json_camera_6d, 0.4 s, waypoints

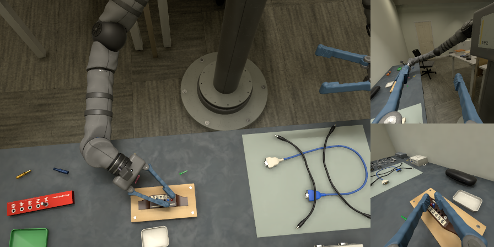R -52 222 917, 78 60 19, -53 79 -30, 13. L 351 -140 791, -98 -12 13, 17 -80 58, 124. Camera 1001, -1 -32 -95
{"right": {"position": [-0.052, 0.222, 0.917], "rotation": [0.326, -0.132, -0.936, -0.533, 0.792, -0.297], "gripper": 0.013}, "left": {"position": [0.351, -0.140, 0.791], "rotation": [-0.032, -0.594, -0.804, 0.170, -0.796, 0.582], "gripper": 0.124}}

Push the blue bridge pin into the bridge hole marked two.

{"right": {"position": [-0.052, 0.221, 0.913], "rotation": [0.352, -0.084, -0.932, -0.532, 0.802, -0.273], "gripper": 0.013}, "left": {"position": [0.351, -0.140, 0.791], "rotation": [-0.032, -0.594, -0.804, 0.170, -0.796, 0.582], "gripper": 0.124}}
